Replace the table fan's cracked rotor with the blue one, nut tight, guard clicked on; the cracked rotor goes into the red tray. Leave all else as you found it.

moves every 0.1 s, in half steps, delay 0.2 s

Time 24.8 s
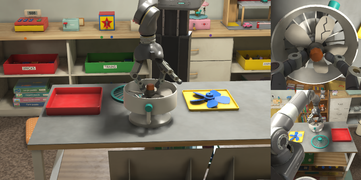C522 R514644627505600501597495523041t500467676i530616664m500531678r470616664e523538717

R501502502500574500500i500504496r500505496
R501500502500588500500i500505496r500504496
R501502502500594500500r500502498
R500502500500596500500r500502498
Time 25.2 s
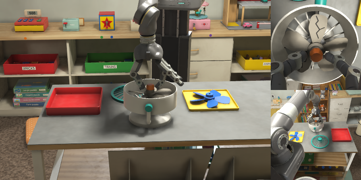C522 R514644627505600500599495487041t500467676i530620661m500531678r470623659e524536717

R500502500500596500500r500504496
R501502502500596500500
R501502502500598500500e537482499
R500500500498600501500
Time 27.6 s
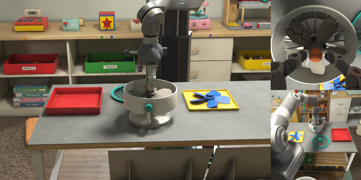C522 R514644627500600505502495600041t500467676i530625657m500531678r470622659e547548712

hold
Rt500502500m500499500r500502498
Rt500505500m500495500
R500502500500500500500
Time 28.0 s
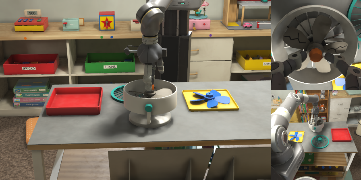C522 R514644627501600505520495598041t500467676i530625657m500531678r470622659e547548712

Rt500505500m500495500r500503497
Rt500505500m500495500
Rt500505500m500495500
Rt500501500m500499500
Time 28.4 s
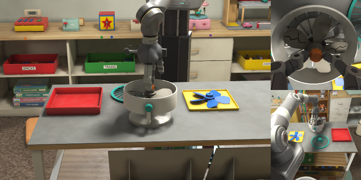C522 R514644627501600505520495598031t500472676i530625657m500526678r470621660e547548712

Rt500505498i500498502m500492497r500503498
Rt500510496i500494505m500484494r500499501
Rt500513495i500492507m500479492r500494505
Ri500492506m500480493r500492506
R500500500500482500500i500492506m500480493r500491507
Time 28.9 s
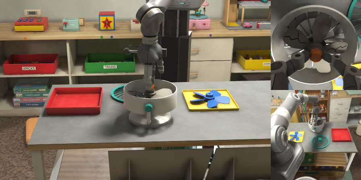C522 R514644627501600505520495598027t500474676i530623659m500524678r470621660e547548712

R500500500500456500500t500512496i500492506r500493505
R500500500500432500500i500492505r500493505
R500500500500412500500i500492505r500496503
R498500501500400500500i500494504r500497502
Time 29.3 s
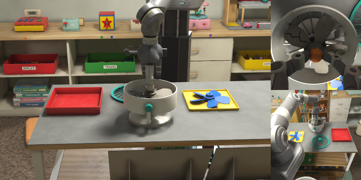C522 R514644627500600505504495600025t500475675i530613667m500524677r470612668e547548712

R498500501500398500500i500493504r500499500e509478504
R498500501500400500500
R498500501500400500500i500497501
R498500501500398500500i500498501
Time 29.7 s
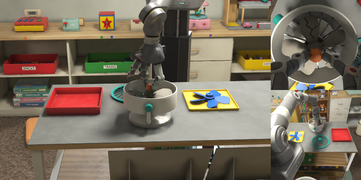C522 R514644627497600504437495577025t500475675i530604672m500523677r470606672e548545713

R498500501498398501500i500497501
R498500501498398501500
R498500501500400500500t500513496i500497501
R498500501501400502500i500497501
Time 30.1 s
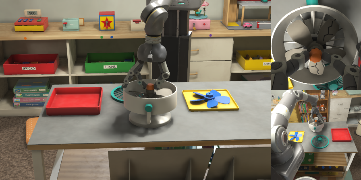C522 R514644627495600501402495519025t500474675i530600674m500523677r470602674e547538713

R498500501500400500500
R498500501500398500500
R497500499500398500500
R497500499500400500500
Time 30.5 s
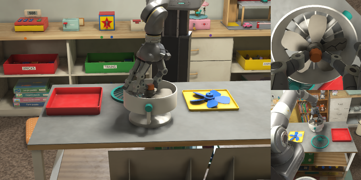C522 R514644627496600497423495437025t500474675i530595676m500523677r470601674e543533715

R497500499500400500500
R497500499500400500500
R497500499500400500500
R497500499500400500500
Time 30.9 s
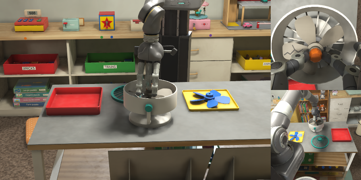C522 R514644627499600495490495401025t500474675i530595676m500523677r470601674e536530716

R497500499500402500500
R497500499500404500500
R497500499500404500500
R497500499500404500500
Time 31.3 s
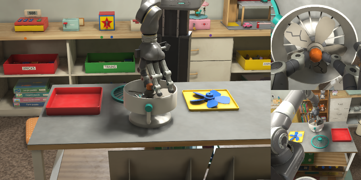C522 R514644627502600496555495416025t500474675i530595676m500523677r470601674e529531717

R499500498500404500500
R499500498502404499500
R499500498502404499500
R499500498500410500500
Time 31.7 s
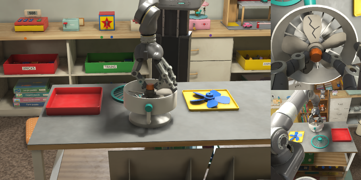C522 R514644627505600499599495485025t500475675i530595676m500523678r470601674e524535717

R499500498500426500500
R500500500500448500500
R500500500500474500500
hold
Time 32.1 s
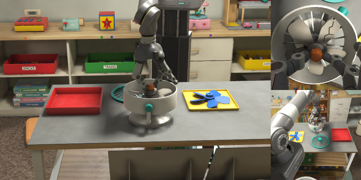C522 R514644627504600503587495550025t500475675i530595676m500524678r470601674e523539716

hold
Rt500511496m500483494r500506497
Rt500504499m500493498r500503499
Rt500499500m500501500r500499500
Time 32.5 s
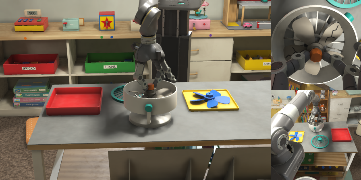C522 R514644627504600503580495560025t500475675i530595676m500524678r470601674e523540716

Rt500498500m500502500r500497502
Rt500497500m500502500
Rt500496500m500503500
Rt500494500i500512494m500505500r500510493
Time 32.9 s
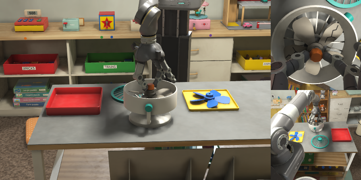C522 R514644627504600503580495559029t500473676i530595676m500526678r470600675e523540716

Ri500520489r500517488
Ri500520488r500514491
Ri500516489r500518487
R500502500500502500500i500511491r500511491
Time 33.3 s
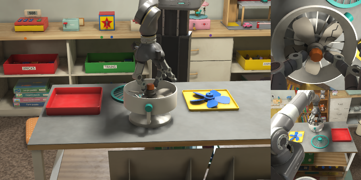C522 R514644627504600503580495559038t500469676i530601673m500530678r470604673e523540716

R500502500500520500500i500507494r500509493
R498502501500544500500
R498502501500570500500i500502498r500502498
R500502500500588500500
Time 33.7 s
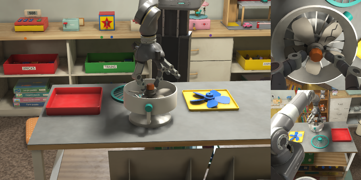C522 R514644627504600503582495557041t500467676i530621660m500532678r470621660e523540716

R500502500500594500500i500501499r500502498
R501502502500596500500
R501500502500596500500r500504496
R501502502500596500500
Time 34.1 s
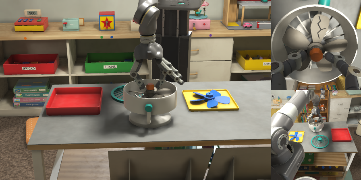C522 R514644627505600500600495494042t500467676i530624657m500532678r470622660e524536717

R500502500498596501500e527476498
R500502500500596500500
R500500500500596500500
R500502500500598500500
